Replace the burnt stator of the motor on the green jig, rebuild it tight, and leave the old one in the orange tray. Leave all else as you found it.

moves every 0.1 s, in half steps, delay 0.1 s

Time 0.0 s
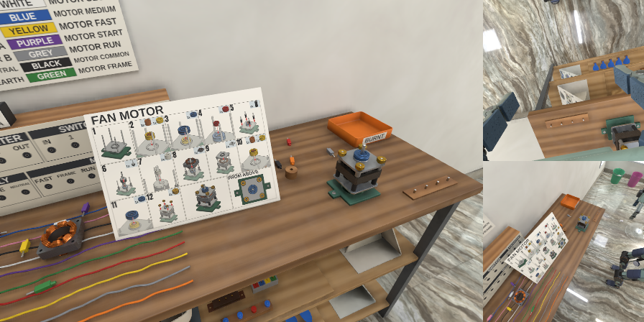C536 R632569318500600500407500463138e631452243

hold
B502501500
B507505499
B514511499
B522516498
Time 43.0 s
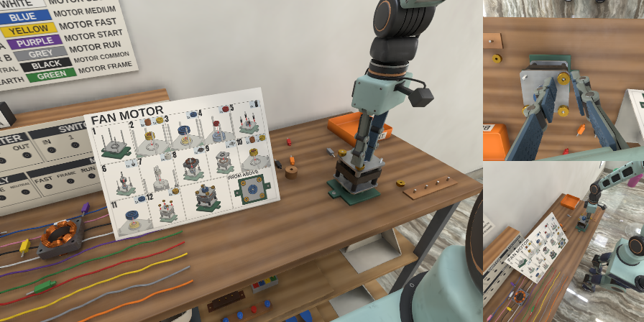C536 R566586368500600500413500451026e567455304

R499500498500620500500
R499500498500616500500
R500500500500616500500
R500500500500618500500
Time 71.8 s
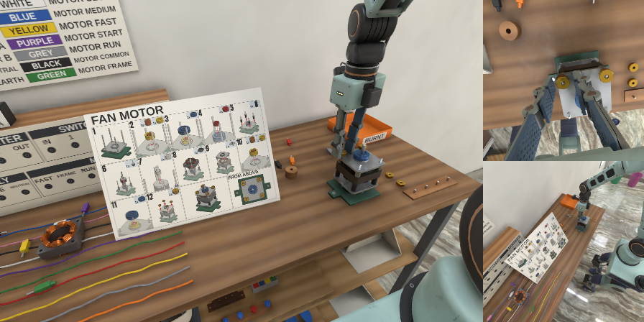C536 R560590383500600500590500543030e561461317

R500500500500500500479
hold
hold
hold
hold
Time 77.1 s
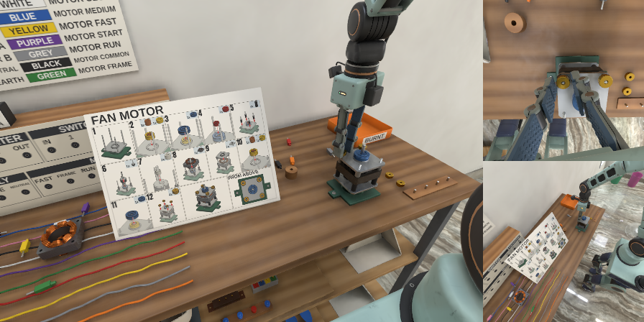C536 R560589383500600500585500552024e563461317

hold
hold
hold
R502500499500472500500
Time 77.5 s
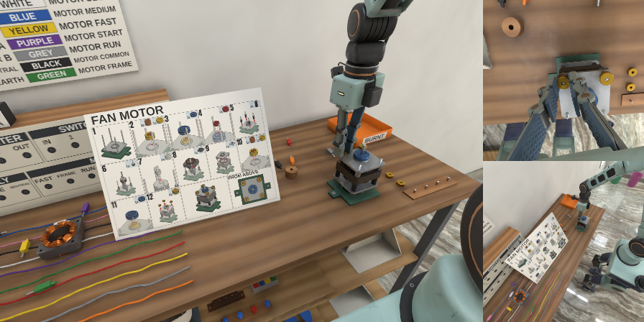C536 R560590383500600500587500549018e562461317

R502500499500424500500
R502500499499392498500
R502500499501384497500e529504500
R502500499500380500500
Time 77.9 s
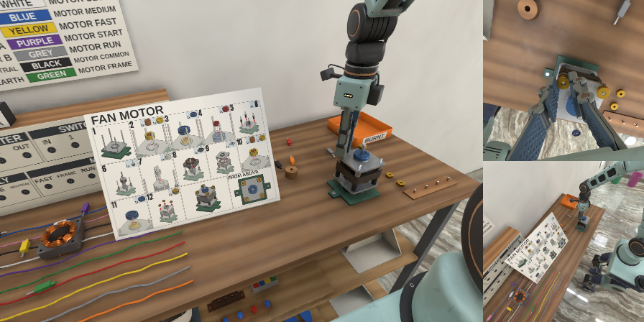C536 R560590383500600500554500584018e565461317

R502502499498382501500
R502502499500382500500
R502502499500384500500
R502502499500380500500e537510502
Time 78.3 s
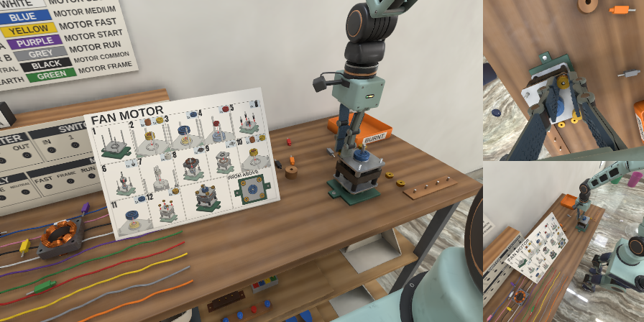C536 R560590383500600501468500595018e571462317

R502502499499380498500
R502502499499380498500
R502502499497382499500e541514504
R502502499497382499500
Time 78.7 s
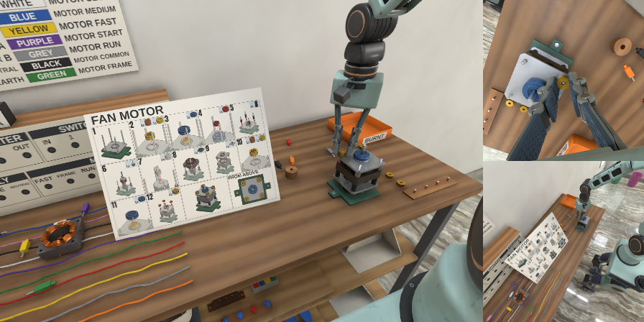C536 R560590383500600501406500534017e578464317

R502502499499382498500e545518503
R502502499500380500500
R502502499500380500500
R502502499500382500500
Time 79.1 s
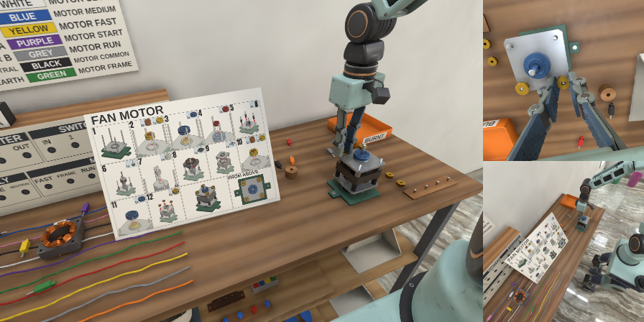C536 R560590383500600501415501447017e588468318

R502502499499380498500e549530505
R502502499499388498500
R502502499498404501500
R502502499498430501514
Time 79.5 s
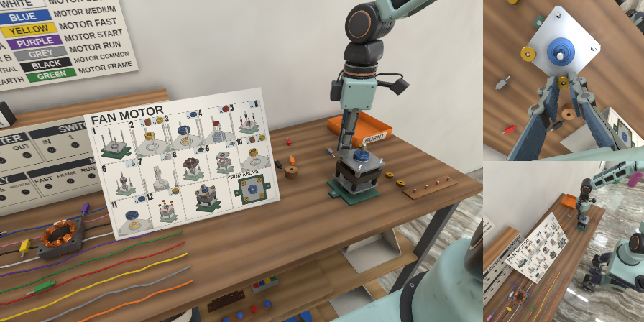C536 R560589383500600501486501401017e597473319

R502502499500468500508
hold
hold
hold
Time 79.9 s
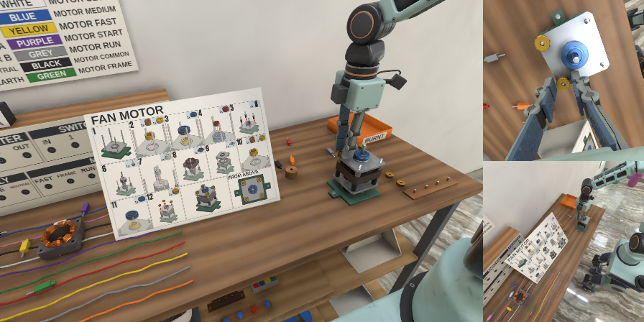C536 R560590383500600501517501402026e601475319

hold
hold
R500494500500550500500
R500486500500598500500e463472491
R497482499500616500500e456468488
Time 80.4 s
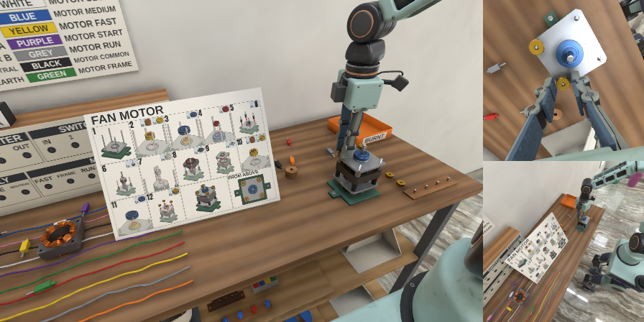C536 R560588383500600501482501402026e597472318

R500484500500620500500e452468489
R500488500500620500500e451470492
R498492501500620500500e455476494
R500496500500620500500e457480497
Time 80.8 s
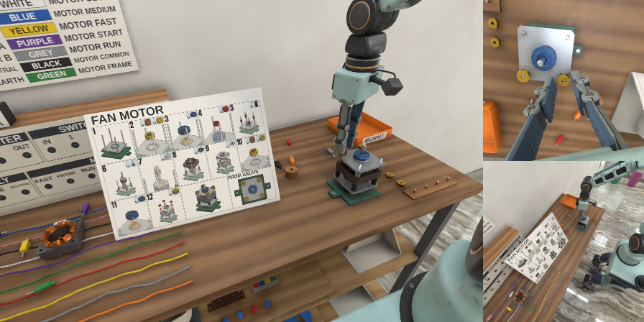C536 R560586383501600500418501443026e589467316

R501498502500620500500
R500500500501620502500
R500500500501618502500
R500498500500620500500e467490498
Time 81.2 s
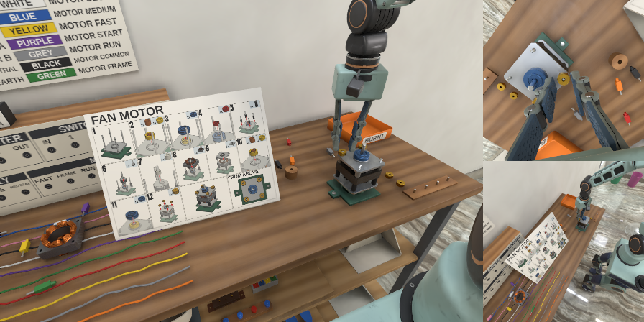C536 R560586383500600500404500530026e580463315

R500500500500620500500
R500500500500618500500
R500500500500618500500
R500502500500620500500e474496501
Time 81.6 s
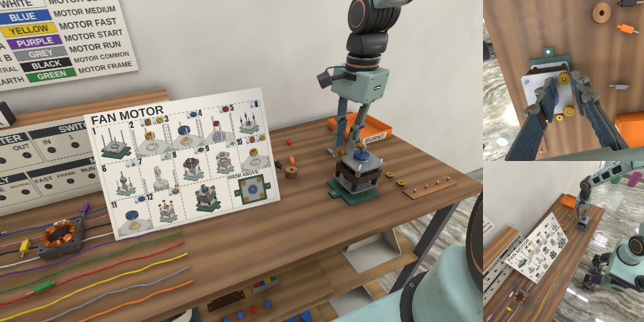C536 R560586383500600500464500593026e573461315

R500504500500620500500
R500510500500620500500
R498516501502614499500
R500518500500602500500e482504509
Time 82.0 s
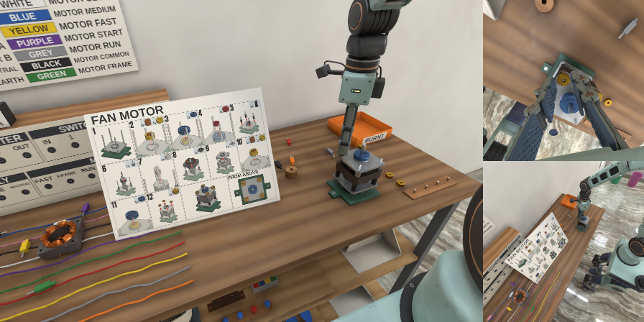C536 R560587383500600500551500586026e566460316

R500514500500586500483e488504508
R502506499500550500500
hold
R500500500
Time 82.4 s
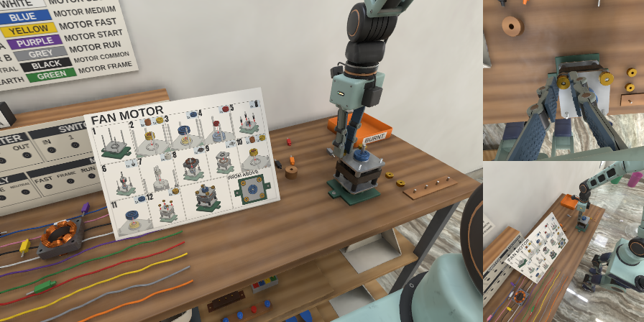C536 R560590383500600500587500550019e563461317

hold
hold
R500500500500492500500
R500500500500450500500
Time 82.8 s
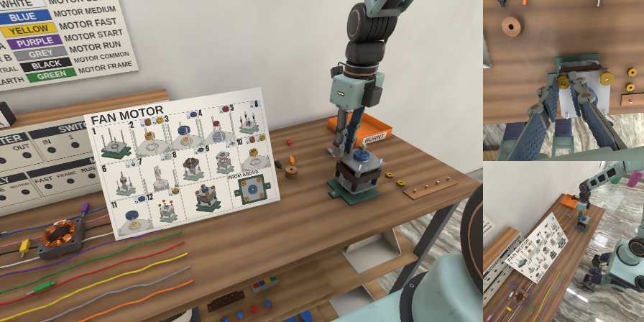C536 R560590383500600500586500550019e563461317

R500500500500406500500
R500500500499384498500
R500500500500380500500e532504500
R502500499500380500500
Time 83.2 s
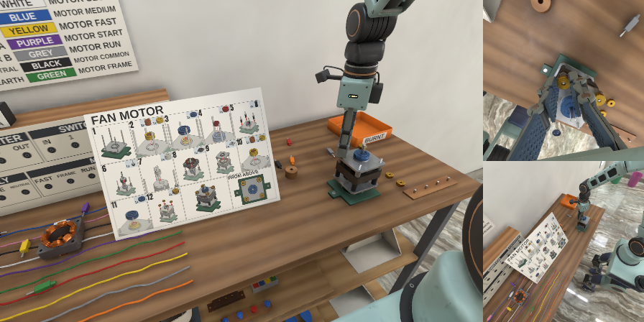C536 R560590383501600500534500594019e566462317

R502500499500382500500
R500500500500380500500e536508500
R500500500500382500500
R500500500500380500500
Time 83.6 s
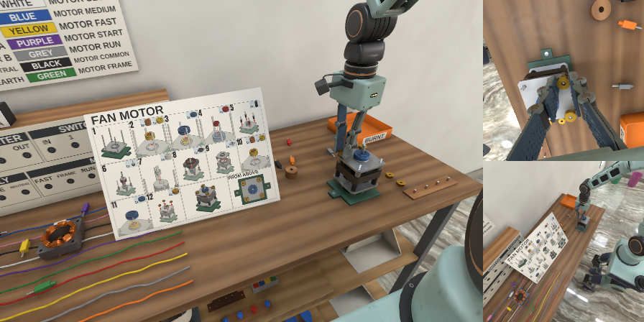C536 R560589383500600500448500585019e573463317

R502500499500380500500e540512502
R502502499500382500500
R502502499499382498500
R500502500499382498500e541518504
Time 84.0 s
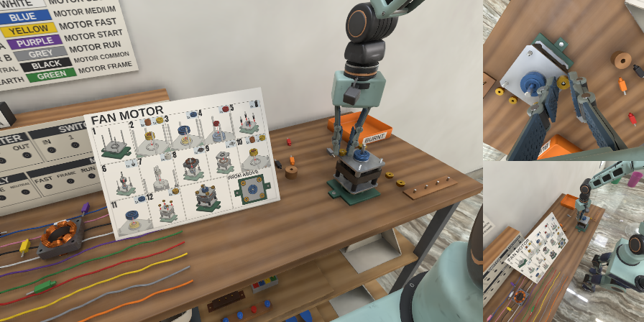C536 R560589383500600501401500512019e582465317

R500502500499382498500
R502502499497380499500
R502502499499380498500e547526505
R502502499500380500500
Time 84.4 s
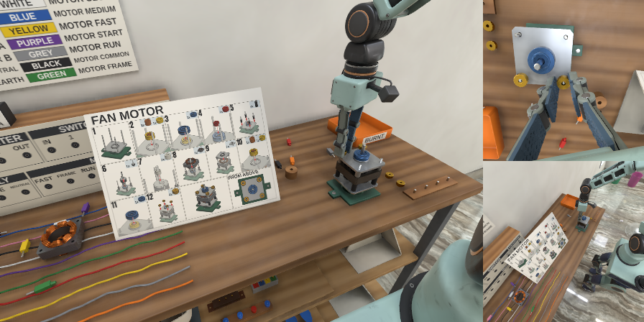C536 R560589383500600500429500430019e590469318

R502502499498382501500
R500502500500396500500e542530505
R502502499500416500515
R502502499500450500507
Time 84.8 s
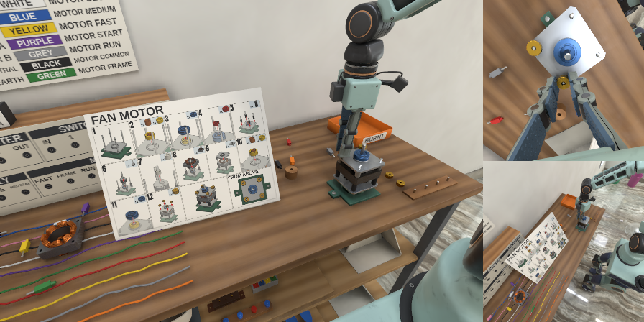C536 R560589383500600501503501400019e600475319

R502502499500484500500
hold
hold
hold
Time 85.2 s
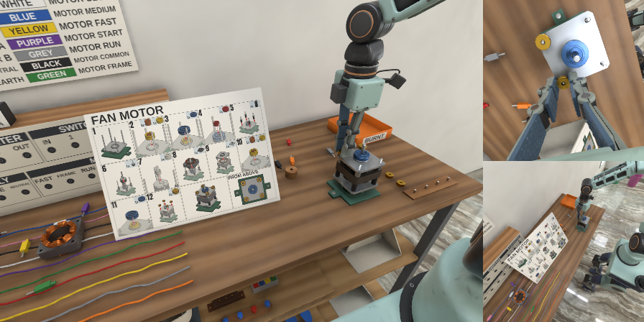C536 R560589383500600501518501402020e603477319

hold
R497500499
R497498499500508500500
R500494500500550500500
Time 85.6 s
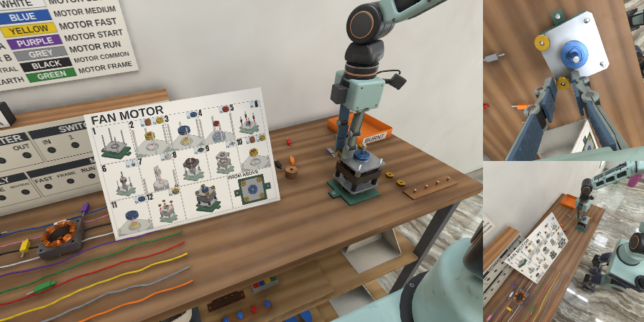C536 R560590383500600501517500401026e603477319

R500488500500596500500e464470493
R498484501500616500500e456466488
R500484500500618500500e453466488
R500488500500620500500e452470489
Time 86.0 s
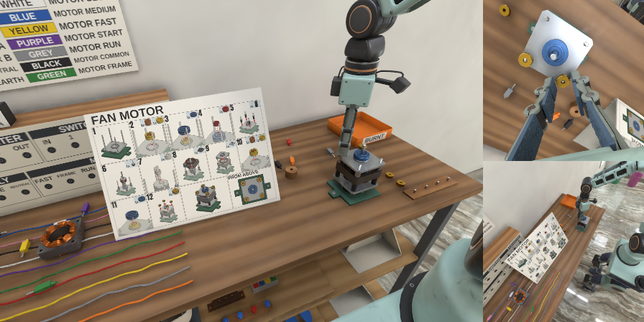C536 R560587383500600500450500413026e596471317

R500492500501620502500e454474492
R501496502501618502500e458478495
R500498500500618500500
R500500500500618500500
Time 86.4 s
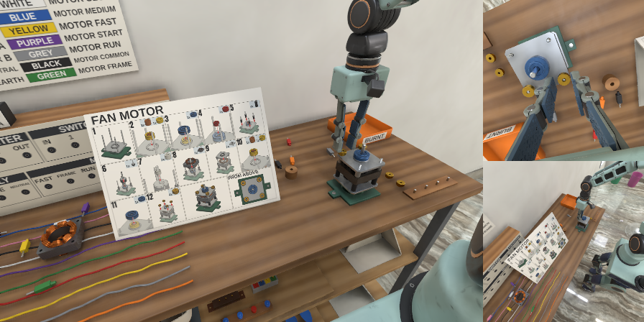C536 R560586383500600500401500487026e586465315

R498500501500618500500e466488499
R500498500500616500500
R500500500500616500500
R500500500500620500500
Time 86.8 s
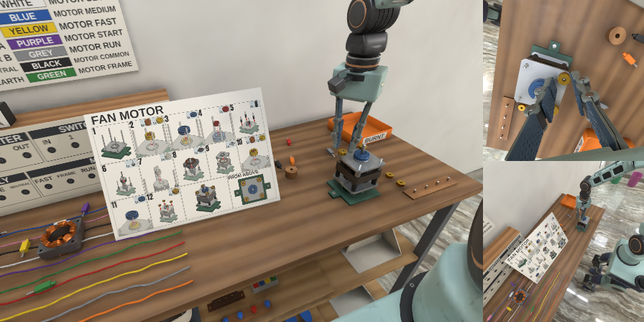C536 R560586383500600500427500568026e577462315

R500500500500620500500e473494499
R501500502502620499500
R500504500502618499500
R499510498500618500500
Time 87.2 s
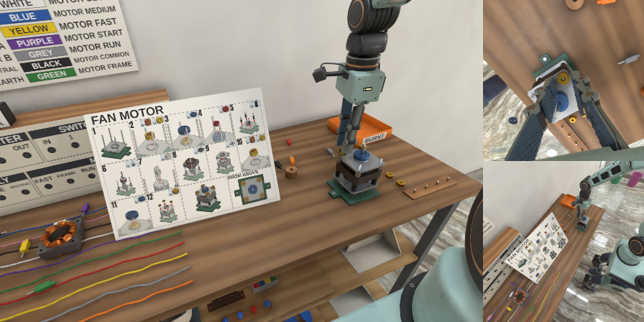C536 R560586383501600500509500600026e570461315

R500516500500614500500e481502508
R501516502500604500500e484502508
R500514500500586500483e484502508
R500508500502552499500
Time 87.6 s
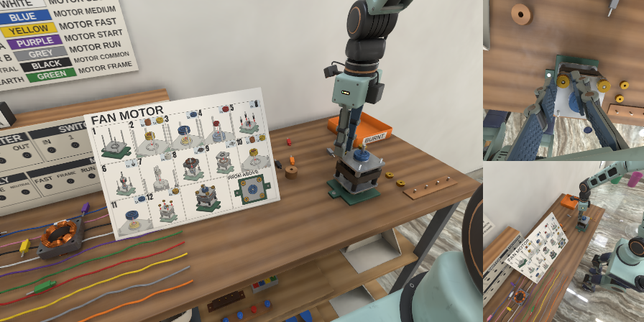C536 R560589383500600500578500562026e565461317

hold
hold
hold
hold
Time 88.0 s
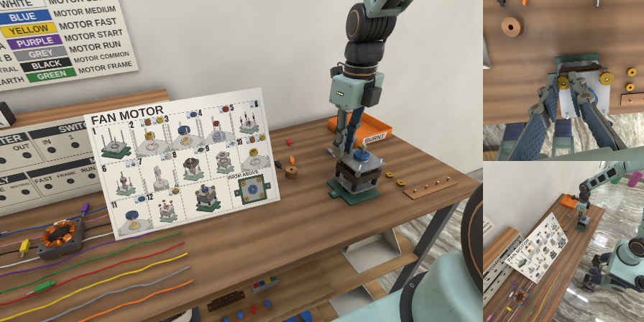C536 R560590383500600500587499550018e564461317

R502500499500500500500
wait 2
R502500499500450500500
R502500499500400500500
R502500499500380500500
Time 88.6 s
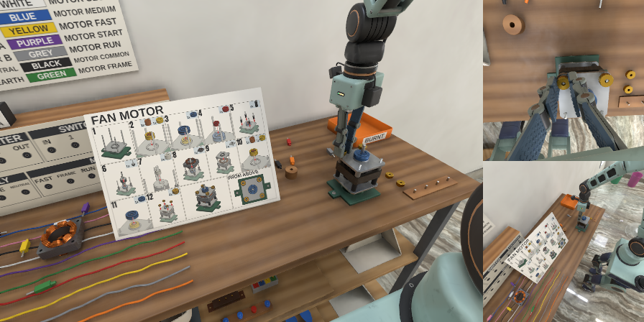C536 R560590383500600501579499561017e565461317

R502500499499380498500e534506501
R502500499499382498500
R502500499498382501500
R502500499498380501500
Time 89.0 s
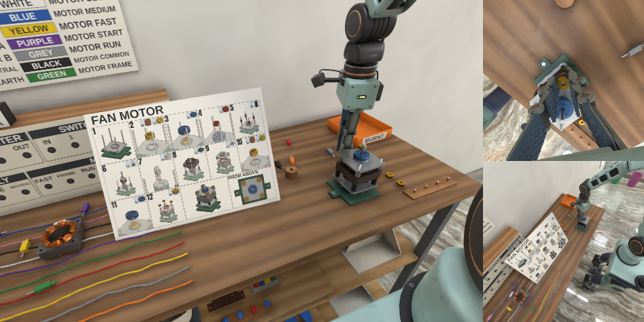C536 R560590383501600501501499600017e571462317

R502500499500382500500e537510502
R502500499499382498500
R502500499499380498500
R500500500499378498500e540516502
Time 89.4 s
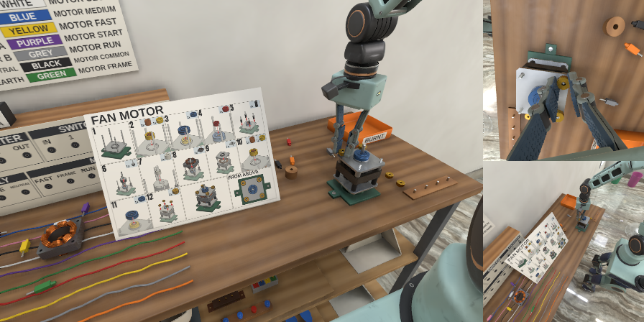C536 R560589383500600501416500554017e580464317

R500500500499380498500
R500500500497380499500
R500500500497380499500e545522506
R500500500500382500500
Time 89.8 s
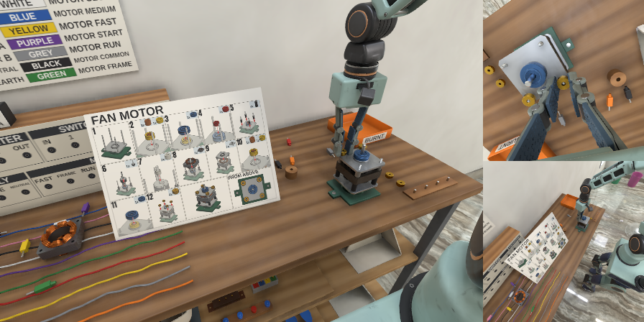C536 R560589383500600500402500478017e587467318

R500500500500380500500
R500500500500378500500e551530504
R500500500500384500500
R500500500498396501500
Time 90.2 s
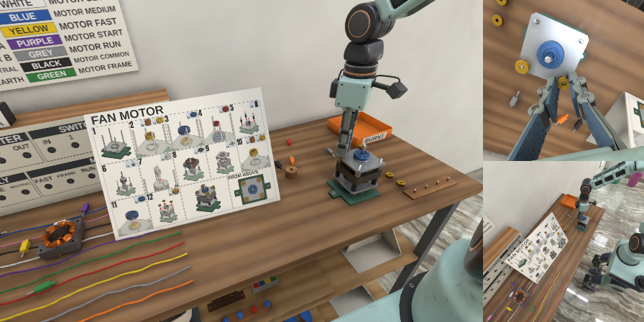C536 R560589383501600500467501406017e599474319

R500500500498416501515
R499500498500450500508
Re511510502
R499502498
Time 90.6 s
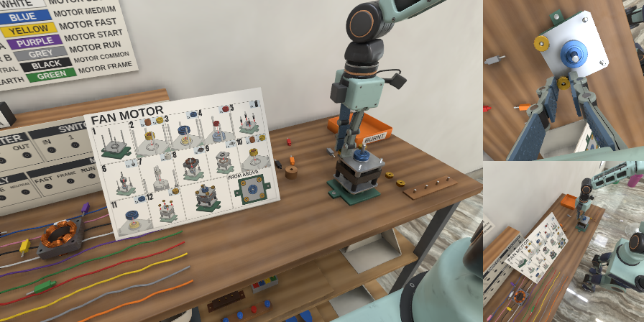C536 R560589383500600500516500401024e603477319

R500500500498508501500
R500494500500550500500
R500488500500594500500
R500484500500614500500
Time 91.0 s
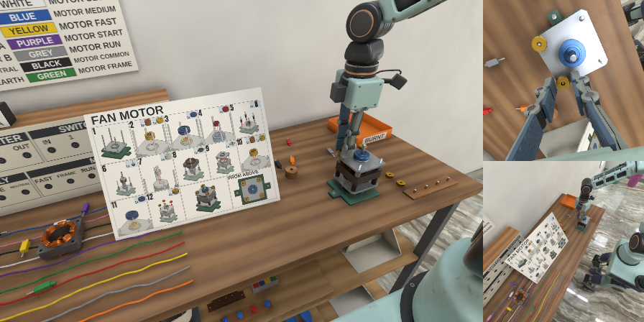C536 R560589383500600500501500400026e602476319

R501484502500618500500e455466487
R500488500500622500500e456470488
R500494500500618500500e457474493
R500496500500620500500
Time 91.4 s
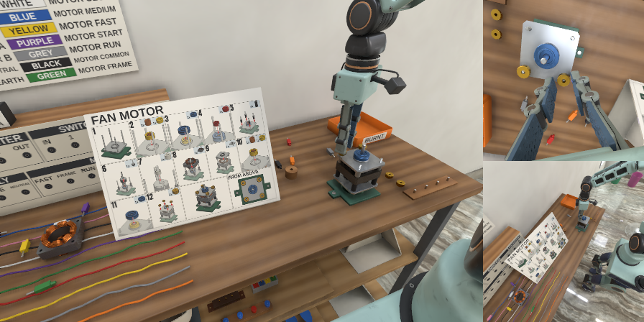C536 R560586383500600500424500435026e592469316

R498498501500618500500
R500500500502620499500e461482495
R500500500502620499500
R500500500501618502500
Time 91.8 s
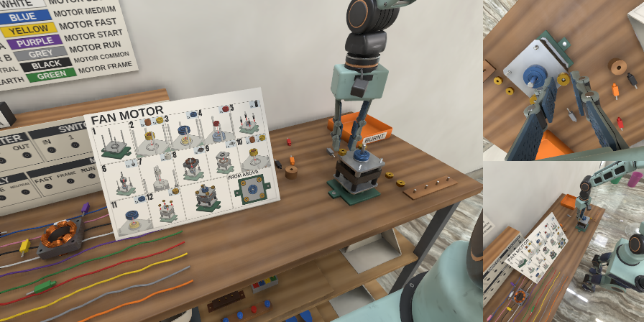C536 R560586383501600500402501520026e582464316

R500498500501618502500
R500500500500618500500e470492498
R500500500500618500500
R500502500500620500500
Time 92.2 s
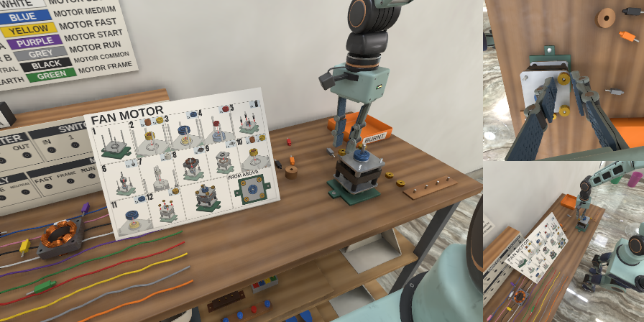C536 R560586383500600500465500594026e573461315

R500504500500616500500
R500510500500618500500e477498506
R501514502500616500500e481500508
R500516500500604500500e480502509
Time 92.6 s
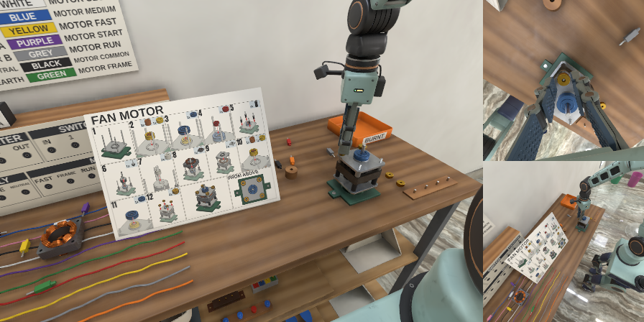C536 R560587383500600500541500591026e568461316

R500514500500586500483e480502506
R500506500502548499500e489500502
R500502500502516499500
R500500500500502500500
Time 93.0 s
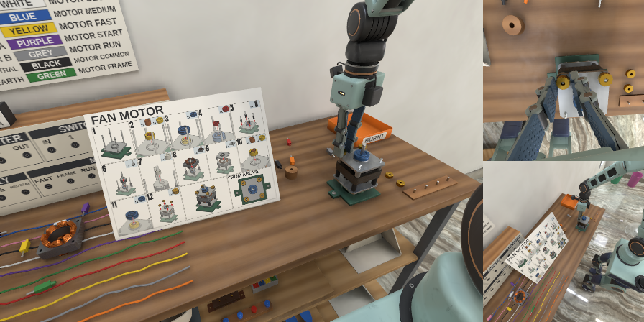C536 R560589383500600500586500551020e565461317

hold
hold
R500500500500492500500
R500500500500450500500
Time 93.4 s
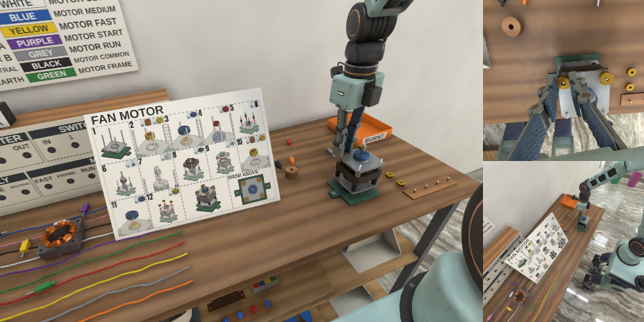C536 R560589383500600500587500550019e565461317

R500500500500406500500
R500500500500384500500
R500500500500380500500e533506499
R500500500500380500500
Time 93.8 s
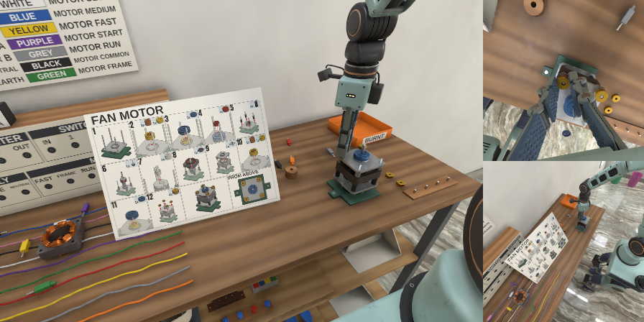C536 R560589383500600500545500589019e568462317

R500500500500382500500
R500500500500380500500e534508501
R502500499500380500500
R502500499500382500500
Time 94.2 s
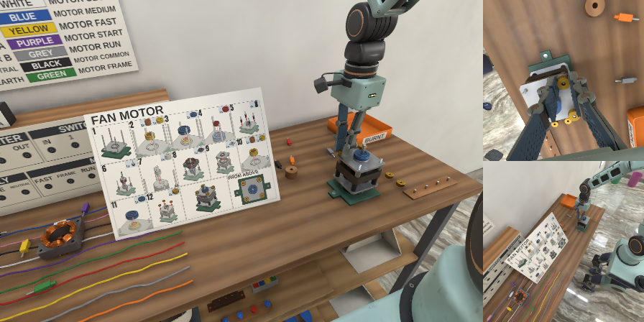C536 R560589383500600500457500590019e576463317

R500500500500380500500e540514502
R500500500499382498500
R500500500499382498500e543518503
R502500499500380500500
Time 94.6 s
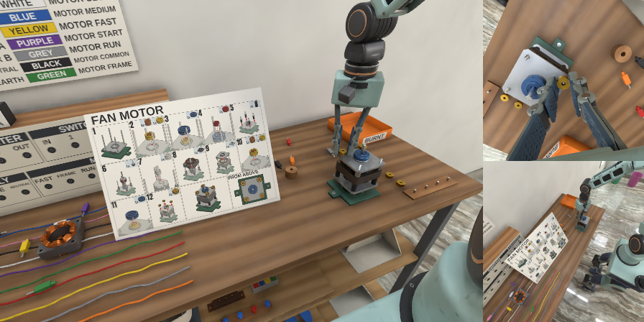C536 R560589383500600500403500523019e583466317

R502500499500382500500
R500500500499382498500e545526506
R500502500499382498500
R502502499500382500500
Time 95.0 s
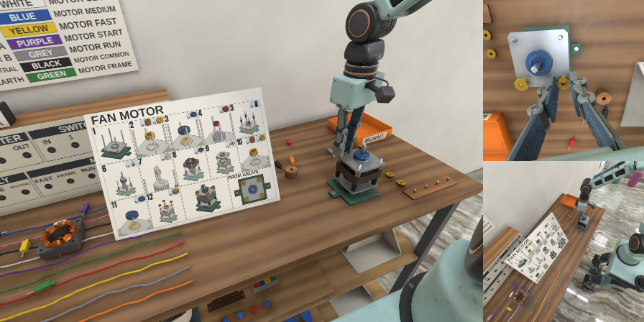C536 R560589383500600500421500438019e593470318

R502502499500384500500e547532505
R502502499500394500500
R502502499500412500515
R500502500500450500507
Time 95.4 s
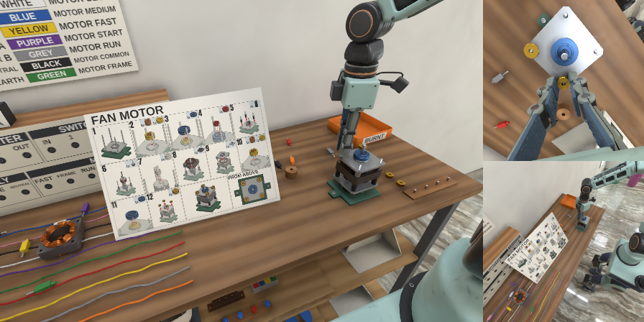C536 R560589383500600501503501400019e604478319

hold
hold
R499500498
hold
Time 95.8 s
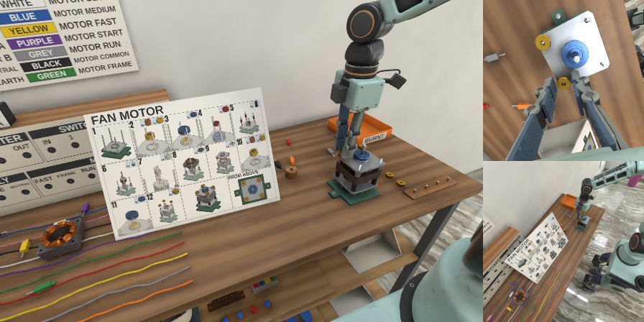C536 R560589383500600500517500401026e605479319

hold
hold
R500492500500550500500e483486497
R500486500500598500500e466470492
R498484501500618500500e454462490
